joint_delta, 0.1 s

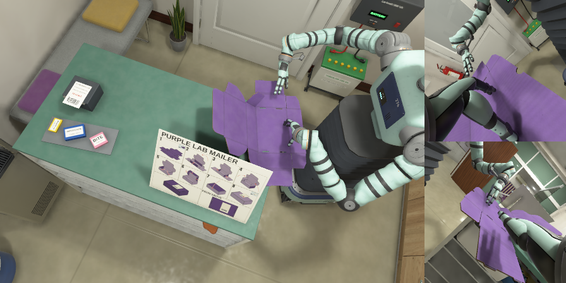R joints 19 49 -12 103 115 -76 -33, 446 -222 890, 10 29 -95, 30 90 31, 24, tips 46 87 63, 22 118 85, 4 129 85. L joints 39 30 -34 111 88 -92 -7, 428 41 898, 17 -1 -98, -2 100 -2, 81, tips 13 11 103, 18 -86 105, 4 -90 106. Torso joints 266. Base. Camera 872 575 2101, -8 -38 -92, -100 1 8

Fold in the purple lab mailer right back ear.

R470502511528493515499499t500500500i500503496m499499500 L512495502475505504486500t500500500i500497499m500500500 B500500500
